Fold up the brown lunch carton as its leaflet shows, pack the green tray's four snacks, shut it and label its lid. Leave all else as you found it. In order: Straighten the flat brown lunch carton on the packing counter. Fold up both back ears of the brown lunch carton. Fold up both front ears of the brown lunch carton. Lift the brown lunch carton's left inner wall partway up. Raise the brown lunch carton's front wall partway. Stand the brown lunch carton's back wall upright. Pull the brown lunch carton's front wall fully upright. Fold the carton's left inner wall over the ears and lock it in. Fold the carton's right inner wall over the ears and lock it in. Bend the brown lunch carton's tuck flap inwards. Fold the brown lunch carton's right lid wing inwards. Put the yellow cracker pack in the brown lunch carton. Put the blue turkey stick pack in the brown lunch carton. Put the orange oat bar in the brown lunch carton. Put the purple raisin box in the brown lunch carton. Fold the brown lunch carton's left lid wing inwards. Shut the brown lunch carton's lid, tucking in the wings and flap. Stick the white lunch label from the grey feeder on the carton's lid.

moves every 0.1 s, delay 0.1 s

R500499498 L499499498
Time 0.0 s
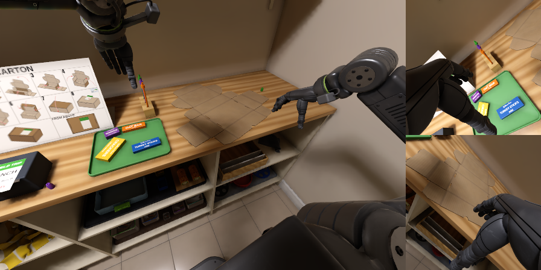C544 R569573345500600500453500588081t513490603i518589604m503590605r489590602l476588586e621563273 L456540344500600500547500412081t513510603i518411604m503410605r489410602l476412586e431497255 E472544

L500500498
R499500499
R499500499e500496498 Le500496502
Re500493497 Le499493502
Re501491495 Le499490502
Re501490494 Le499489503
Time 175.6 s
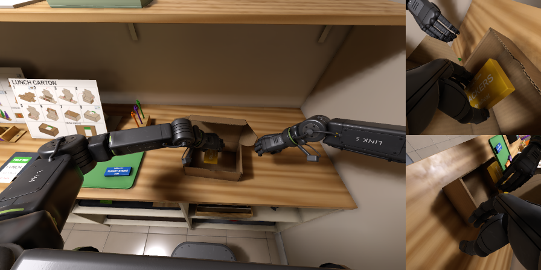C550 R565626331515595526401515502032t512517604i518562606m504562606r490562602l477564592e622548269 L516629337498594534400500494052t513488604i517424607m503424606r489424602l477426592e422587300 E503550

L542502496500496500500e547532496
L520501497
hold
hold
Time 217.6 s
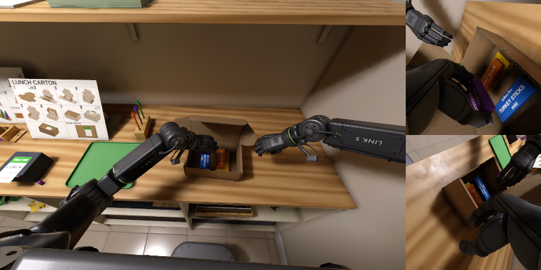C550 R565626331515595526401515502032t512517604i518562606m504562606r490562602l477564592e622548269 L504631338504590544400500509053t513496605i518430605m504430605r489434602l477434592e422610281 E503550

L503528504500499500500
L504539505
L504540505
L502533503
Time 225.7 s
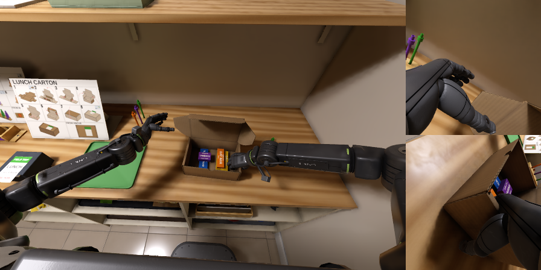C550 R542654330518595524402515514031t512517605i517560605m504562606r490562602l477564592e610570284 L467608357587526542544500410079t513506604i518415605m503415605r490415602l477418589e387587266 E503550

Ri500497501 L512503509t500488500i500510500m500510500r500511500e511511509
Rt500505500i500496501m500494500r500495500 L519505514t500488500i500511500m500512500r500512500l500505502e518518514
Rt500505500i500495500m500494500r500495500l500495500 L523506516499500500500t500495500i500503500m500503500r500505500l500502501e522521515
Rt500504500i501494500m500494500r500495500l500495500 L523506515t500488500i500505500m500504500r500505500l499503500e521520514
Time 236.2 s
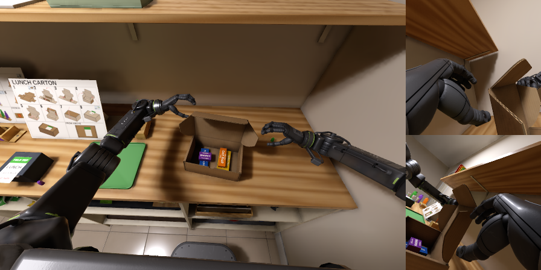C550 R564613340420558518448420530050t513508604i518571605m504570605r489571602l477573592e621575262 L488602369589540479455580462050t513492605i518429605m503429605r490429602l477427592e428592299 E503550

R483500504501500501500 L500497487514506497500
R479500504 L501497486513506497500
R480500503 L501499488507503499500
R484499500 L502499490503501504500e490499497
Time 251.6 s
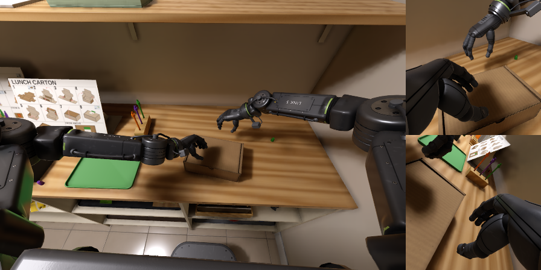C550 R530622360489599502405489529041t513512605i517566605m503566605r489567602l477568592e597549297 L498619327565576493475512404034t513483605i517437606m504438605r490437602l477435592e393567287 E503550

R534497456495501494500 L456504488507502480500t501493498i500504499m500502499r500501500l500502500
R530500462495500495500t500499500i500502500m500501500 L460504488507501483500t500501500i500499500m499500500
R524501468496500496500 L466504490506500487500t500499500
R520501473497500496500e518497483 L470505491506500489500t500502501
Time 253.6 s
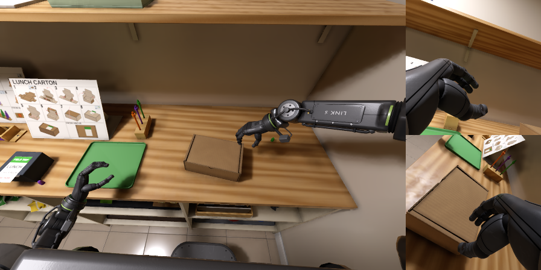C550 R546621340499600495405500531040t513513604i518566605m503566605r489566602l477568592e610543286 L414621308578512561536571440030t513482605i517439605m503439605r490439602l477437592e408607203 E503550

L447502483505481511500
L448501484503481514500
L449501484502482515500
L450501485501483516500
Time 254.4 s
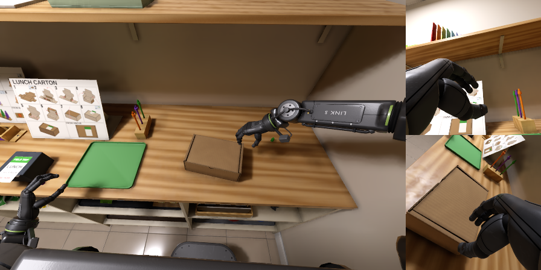C550 R546621340499600495405500531040t513513604i518566605m503566605r489566602l477568592e610543286 L376623299540529587528587459030t513482605i517439605m503439605r490439602l477437592e409606201 E503550

L454500487495489519500
L456500488494490520500
L456500489494490520500
L457499489493491520500
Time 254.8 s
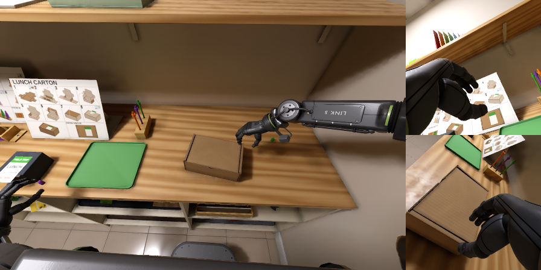C550 R546621340499600495405500531040t513513604i518566605m503566605r489566602l477568592e610543286 L359623295520541589513589456030t513482605i517439605m503439605r490439602l477437592e404603202 E503550

L459499489493491519500
L472499492495494513500
hold
hold
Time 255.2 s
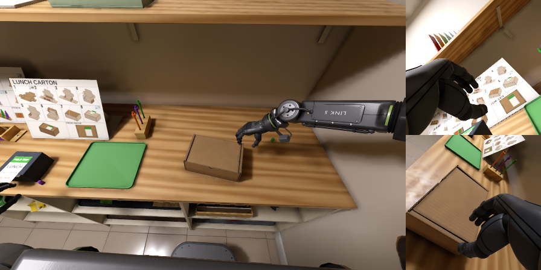C550 R546621340499600495405500531040t513513604i518566605m503566605r489566602l477568592e610543286 L346624292503550587499587450030t513482605i517439605m503439605r490439602l477437592e400600204 E503550

hold
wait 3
L502499500
hold
hold
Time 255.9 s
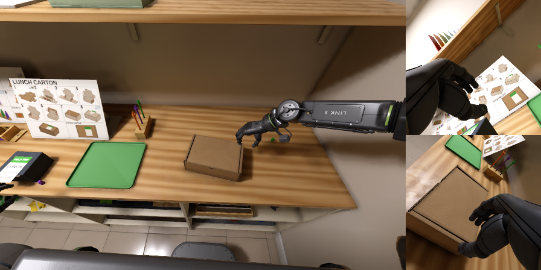C550 R546621340499600495405500531040t513513604i518566605m503566605r489566602l477568592e610543286 L346624292502550587499587450030t513482605i517439605m503439605r490439602l477437592e400600204 E503550

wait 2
R502500499
R503500499 B500501500
R504499499 B500503500
R505499499 B500505500
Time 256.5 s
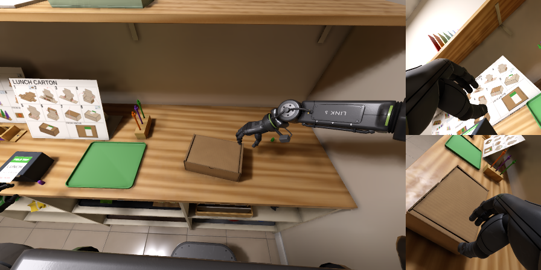C550 R546621340499600495405500531040t513513604i518566605m503566605r489566602l477568592e610543286 L346623292502550587499587450030t513482605i517439605m503439605r490439602l477437592e400600204 E503550

R507499499 L500500499 B500506500
R509499498 B500508500
R511500498 B500509500
R512500498 B500510500
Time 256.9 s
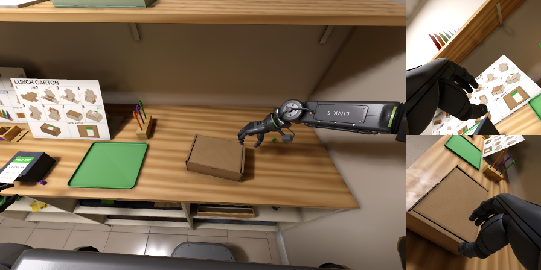C550 R549621340499600495405500531040t513513604i518566605m503566605r489566602l477568592e611543284 L346624292503550587499587450030t513482605i517439605m503439605r490439602l477437592e399600204 E503550

R514500498 B500511500
R516499498 B500513500
R516499498 B500514500
R517499498 B500514500
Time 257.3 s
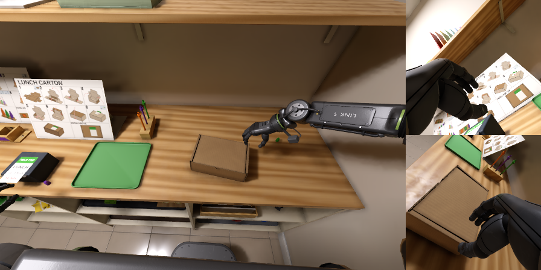C550 R554621340499600495405500531040t513513604i518566605m503566605r489566602l477568592e613544281 L346623292502550587499587450030t513482605i517439605m503439605r490439602l477437592e399600204 E503550

R518499498 B500515500
R520500498 B500516500
R520500498 B500516500
R520500498 B500516500
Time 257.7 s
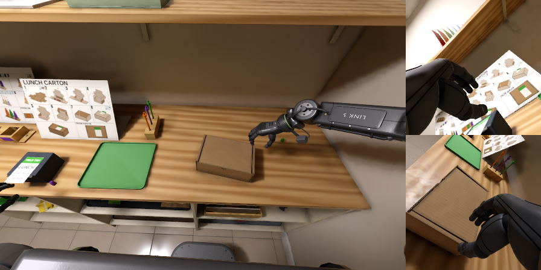C550 R560621339499600495405500531040t513513604i518566605m503566605r489566602l477568592e616546278 L346624292503550587499587450030t513482605i517439605m503439605r490439602l477437592e399600204 E503550

R521499498 B500517500
R522499498 B500518500
R521499498 B500517500
R520500498 B500517500
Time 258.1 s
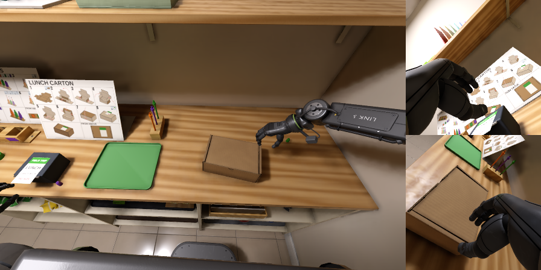C550 R568621339499600495405500531040t513513604i518566605m503566605r489566602l477568592e618547275 L346623292503550587499587450030t513482605i517439605m503439605r490439602l477437592e399600204 E503550

R520500498 B500516500
R520500498 B500516500
R519499498 B500515500
R519499498 B500515500
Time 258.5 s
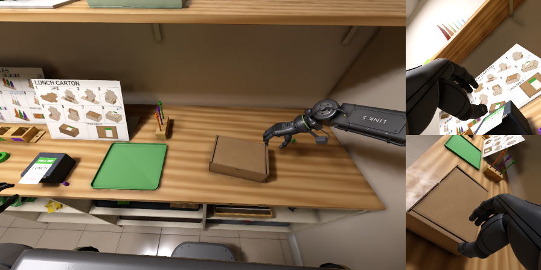C550 R575621339499600495405500531040t513513604i518566605m503566605r489566602l477568592e620548272 L346624292503550587499587450030t513482605i517439605m503439605r490439602l477437592e399600204 E503550

R518499498 B500514500
R516500498 B500513499
R515500498 B500511499
R513500498 B500510500
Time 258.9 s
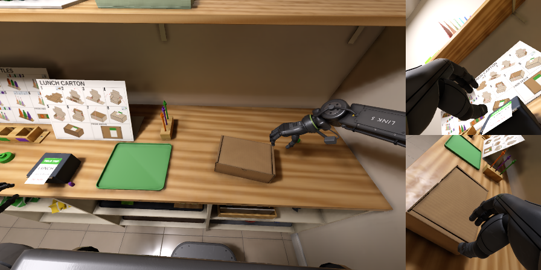C550 R581621338499600495405500531040t513513604i518566605m503566605r489566602l477568592e622548270 L346624292503550587499587450030t513482605i517439605m503439605r490439602l477437592e400600204 E503550

R512500498 B500509501
R510499498 B500508500
R508499498 B500506500
R507499499 B500505500
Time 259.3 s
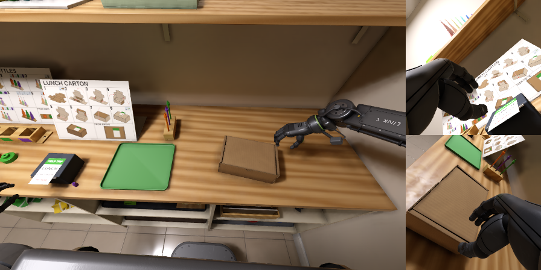C550 R585621338499600495405500531040t513513604i518566605m503566605r489566602l477568592e622549269 L346624292503550587499587450030t513482605i517439605m503439605r490439602l477437592e400600204 E503550

R505500499
R504500499
hold
hold
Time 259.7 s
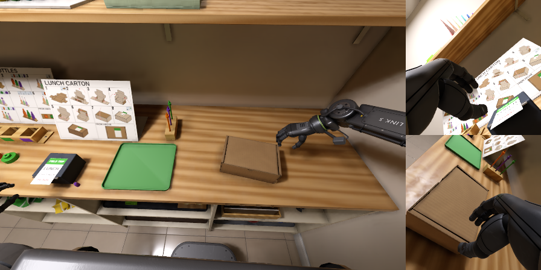C550 R586621338499600495405500531040t513513604i518566605m503566605r489566602l477568592e623549269 L346624292503550587499587450030t513482605i517439605m503439605r490439602l477437592e400600204 E503550

hold
hold
hold
E510499
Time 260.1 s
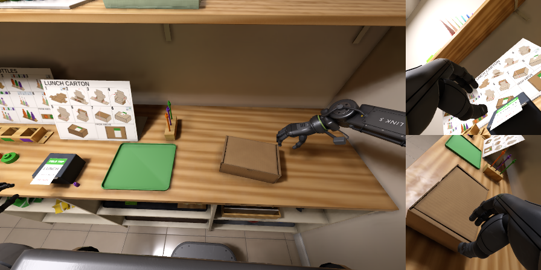C550 R586621338499600495405500531040t513513604i518566605m503566605r489566602l477568592e623549269 L346624292503550587499587450030t513482605i517439605m503439605r490439602l477437592e400600204 E503550

E532497
E557494
E570492
E560493
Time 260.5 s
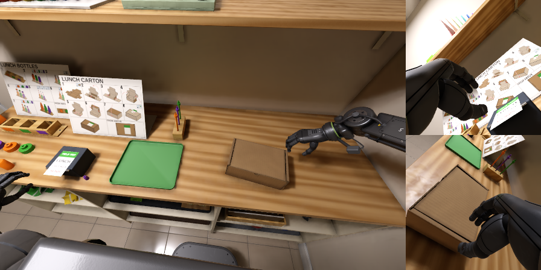C549 R601622325498600495410500544040t513513604i518566605m503566605r489566602l477568592e627549251 L356624313515550585492587451030t513482605i517439605m503439605r490439602l477437592e397600218 E511549

hold
hold
hold
hold
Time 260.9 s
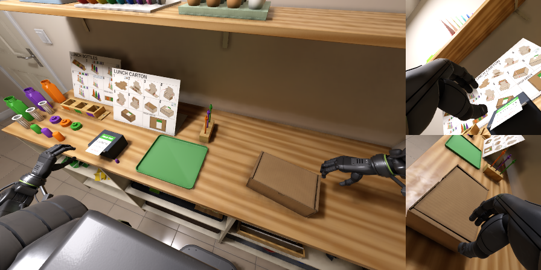C548 R615622307497600496419500558040t513513604i518566605m503566605r489566602l477568592e629550230 L372624336529550582484587453030t513482605i517439605m503439605r490439602l477437592e397601236 E521548

hold
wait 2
L502511505
L504522511
L506531516
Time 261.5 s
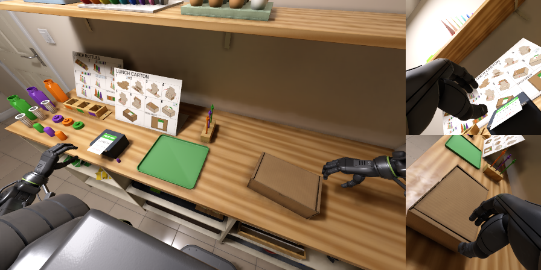C548 R615622307497600496419500559040t513513604i518566605m503566605r489566602l477568592e629550230 L373626338529550582484587453030t513482605i517439605m503439605r490439602l477437592e397602239 E521548

L506532517
L506528517
L506522517
L506514516
